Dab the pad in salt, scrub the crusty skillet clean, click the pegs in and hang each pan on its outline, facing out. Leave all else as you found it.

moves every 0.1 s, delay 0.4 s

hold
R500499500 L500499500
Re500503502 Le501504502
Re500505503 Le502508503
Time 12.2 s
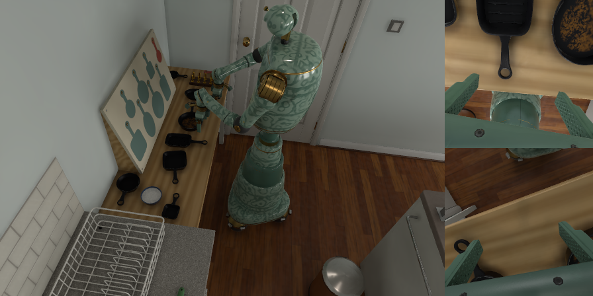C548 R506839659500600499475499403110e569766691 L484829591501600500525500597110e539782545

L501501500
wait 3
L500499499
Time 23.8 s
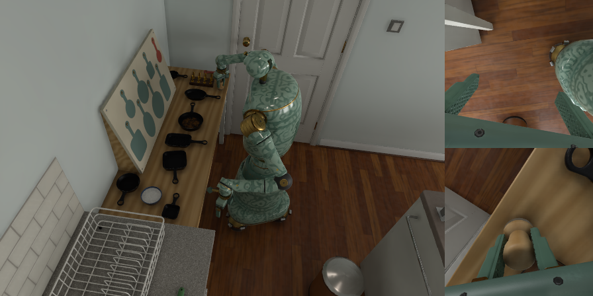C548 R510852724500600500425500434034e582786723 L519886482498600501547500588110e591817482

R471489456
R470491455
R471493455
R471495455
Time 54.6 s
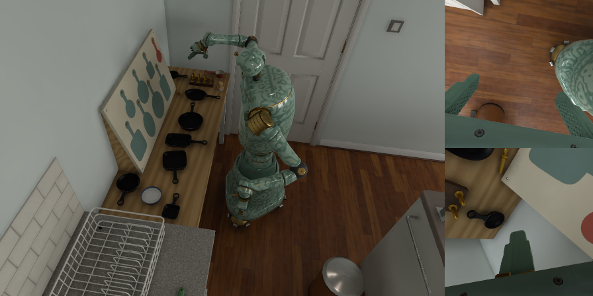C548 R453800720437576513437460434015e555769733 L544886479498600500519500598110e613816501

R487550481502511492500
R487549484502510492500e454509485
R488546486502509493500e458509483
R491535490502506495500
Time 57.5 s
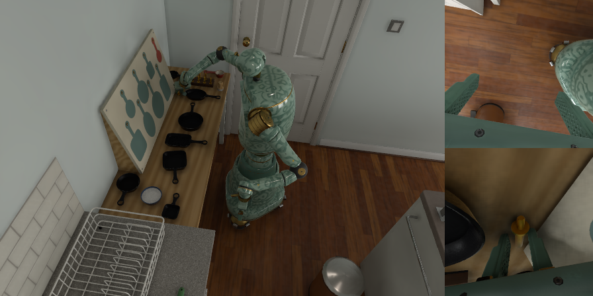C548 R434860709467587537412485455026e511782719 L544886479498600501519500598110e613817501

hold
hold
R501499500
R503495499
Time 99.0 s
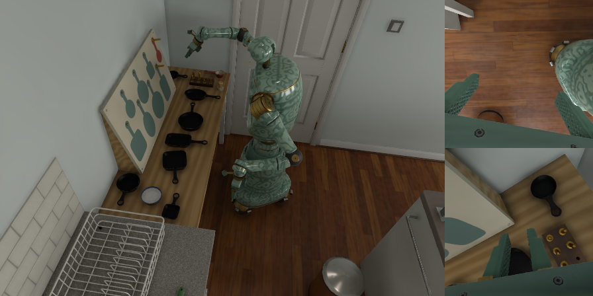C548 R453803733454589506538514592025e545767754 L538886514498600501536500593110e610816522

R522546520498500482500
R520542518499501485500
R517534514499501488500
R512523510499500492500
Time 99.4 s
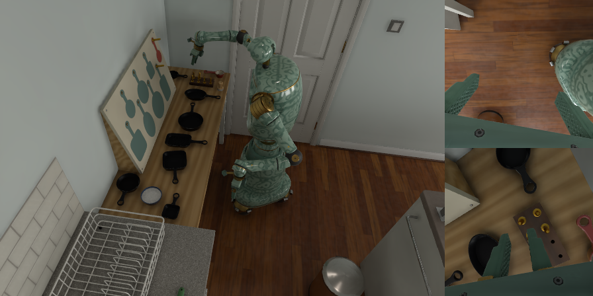C548 R462824743481598502541506591025e544772754 L538886514498600501536500593110e610816522

R506511504
hold
hold
hold
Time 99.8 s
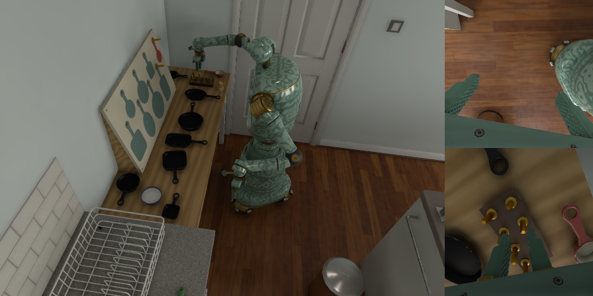C548 R469839749499600500542501591025e542776752 L538886514498600501536500593110e610816522

hold
hold
R499499499
R499498499
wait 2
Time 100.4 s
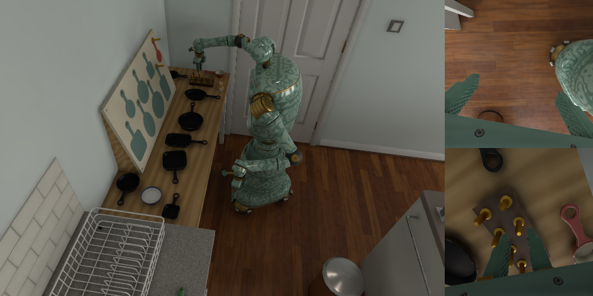C548 R470840749500600500541500591025e542777752 L538886514498600501536500593110e610816522

hold
R502509500
R503519499500500499500e499504499
R502527499
R500529500
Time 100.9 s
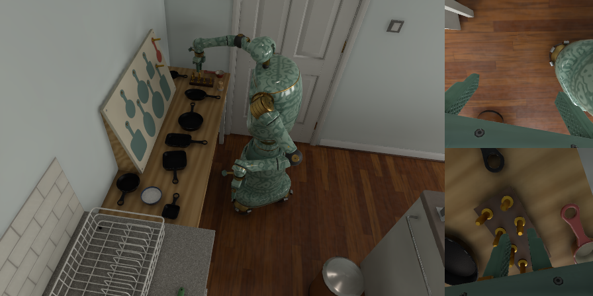C548 R469839749499600500541500591025e542777752 L538886514498600501536500593110e610816522

R501527500
R501521500
R500511500
R500503500
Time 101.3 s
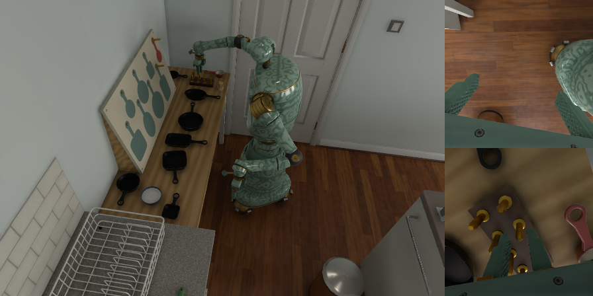C548 R470848748501600500542500591025e541780751 L538886514498600501536500593110e610817522

hold
R501500500500500500475
hold
hold
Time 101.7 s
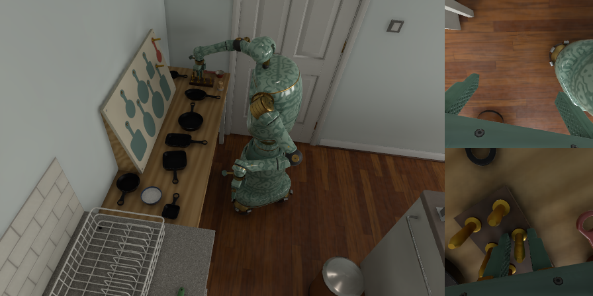C548 R470855748500600500541500591025e540783750 L538886514498600501536500593110e610817522

hold
R500500500
R500491500
R499479500501500501500
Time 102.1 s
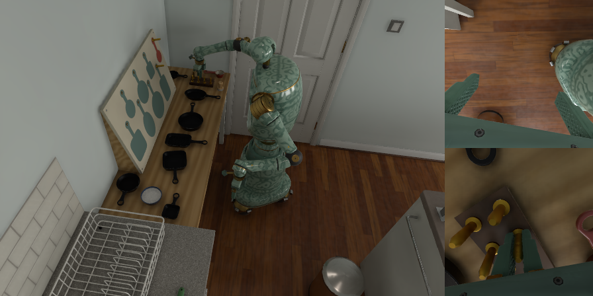C548 R470855748500600500541500591011e541782751 L538886514498600501536500593110e610817522

R497465498503500506500
R494457495506500511500
R492452495508500514500
R490450494508500516500
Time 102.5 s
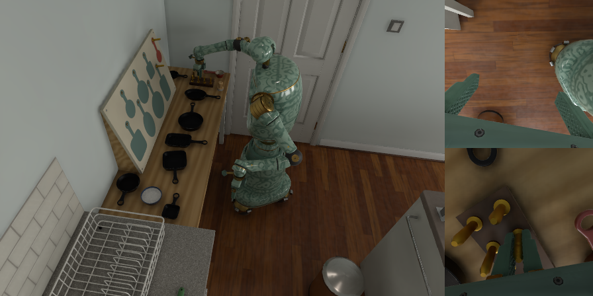C548 R470851749500600500541500591011e541781751 L538886514498600501536500593110e610817522

R490450495509500517500
R490451496509500517500e512485506
R489452497509500517500
R488454497509500517500
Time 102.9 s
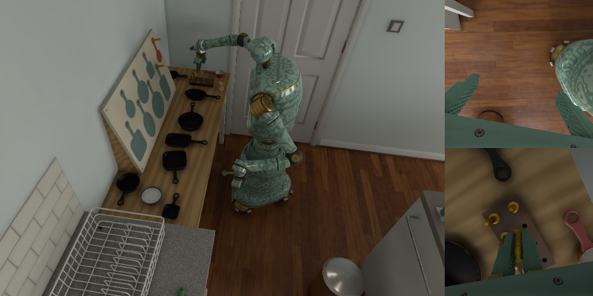C548 R467832746481598511542498591011e548774756 L538886514498600501536500593110e610817522

R488454497509500517500
R488455497509500517500
R487455497510500518500
R487455496510500518500
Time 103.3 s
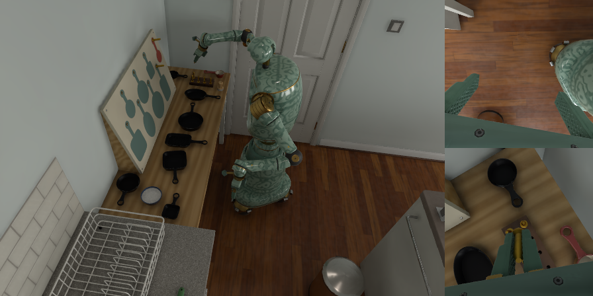C548 R462811745457587524542496591011e553769758 L538886514498600501536500593110e610817522

R488454495509500517500
R489453494509500517500
R489452492510500518500e496491498
R489451491510500518500
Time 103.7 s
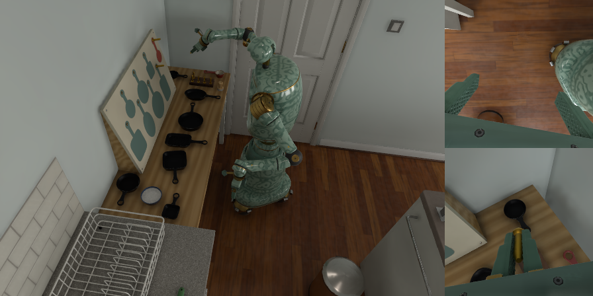C548 R456792744437569535544495590011e554767758 L538886514498600501536500593110e610817522

R490450488509500517500
R492453488508500515500
R495462490507500512500
R497474493504500508500
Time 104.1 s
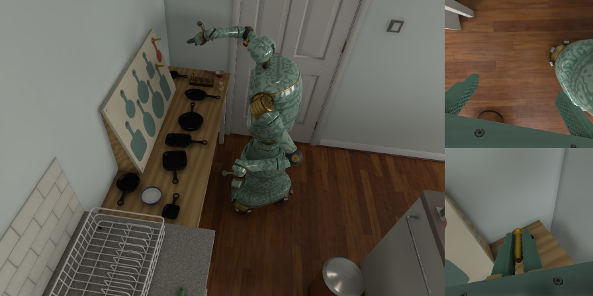C548 R452772741422546543545493589011e552764757 L538886514498600501536500593110e610816522

R499486496502500505500
hold
hold
hold
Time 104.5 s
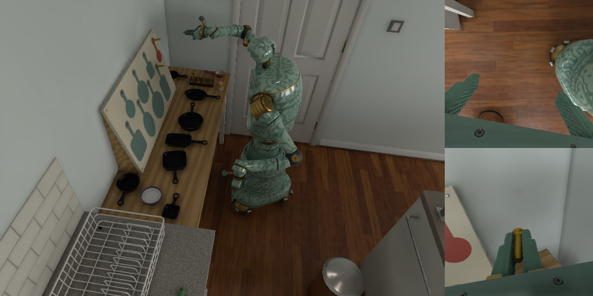C548 R449756736416528546546493588011e549762756 L538886514498600501536500593110e610817522

hold
hold
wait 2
B500501505
B501506517
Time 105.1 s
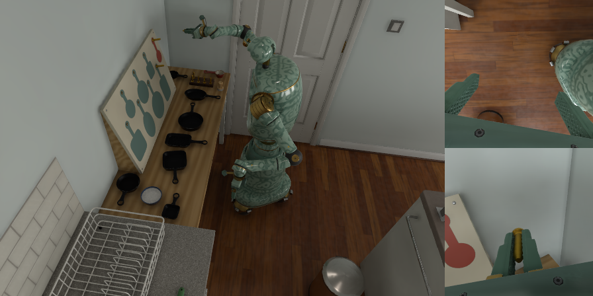C548 R449755736415526547546493588011e548762756 L538886514498600501536500593110e610817522

B502512533
B502518548
B503521560
R501499499 B503524567
B503524569
B502523564
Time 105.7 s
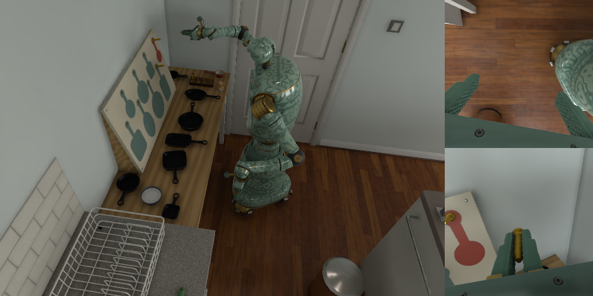C548 R441755724412526541540494591011e536762747 L545886507498600500530500595110e617817520

B502519555
B502515541
B502509525
R500500502500499500500
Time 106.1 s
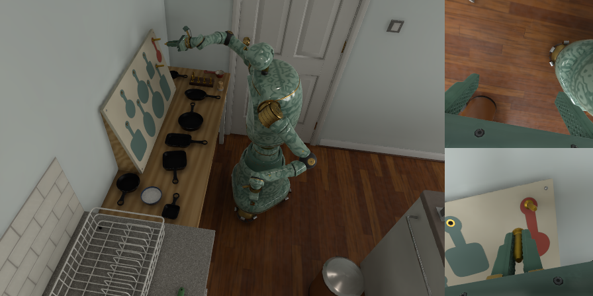C548 R421755681406526523522493597011e510762723 L566886490498600500511500599110e635817517

hold
hold
hold
hold
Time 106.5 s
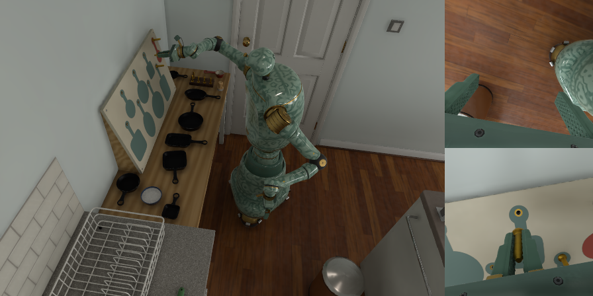C548 R415755657404526513512493599011e501762712 L579886482498600500500500600110e642816516

R491499502
R483499506
R480499507500501500500
R482499505
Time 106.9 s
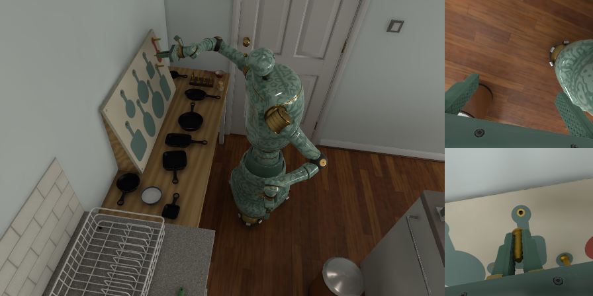C548 R415755658404526512511493599011e501762712 L578886482498600500501500600110e642817516

R490498503
R497499501
hold
hold
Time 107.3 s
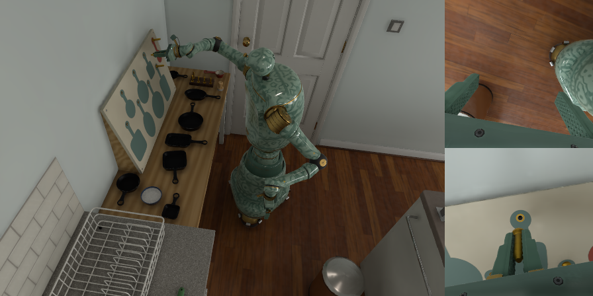C548 R408755660404526513512493599011e499762710 L578886483498600500501500600110e642817516

R493502502
R485504504
R483505503
R485504502
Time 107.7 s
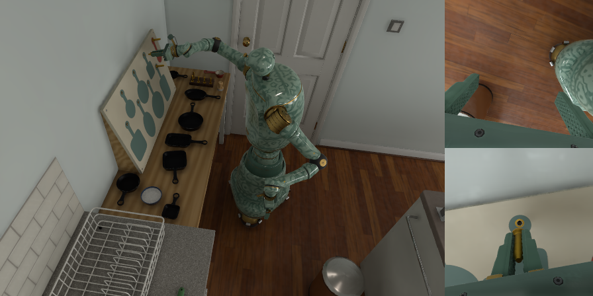C548 R406755661404526513512493599011e499762710 L578886482498600500501500600110e642817516

R487503502
R487503503
R485504502
R482505503
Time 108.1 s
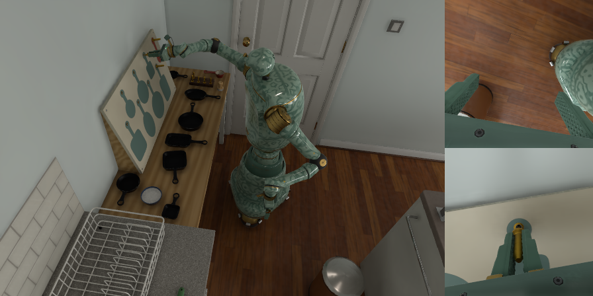C548 R400757662404526513512493599011e497763708 L578886482498600500501500600110e642817516

R489503502
R494502502
hold
hold
